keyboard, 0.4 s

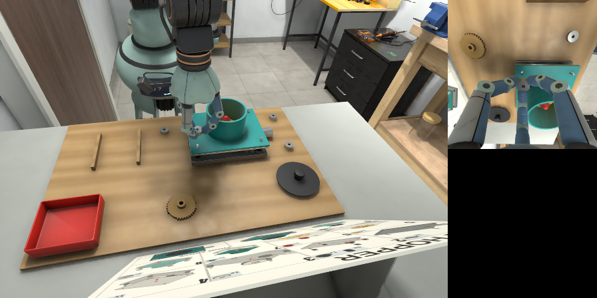R -41 359 416, 0 100 -1, 31 1 95, 17, tips 0 -15 146, 15 9 146, -15 9 146. Base. Camera 470, 3 71 71, 100 -5 0

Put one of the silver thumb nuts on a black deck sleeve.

> f6 s1 x15
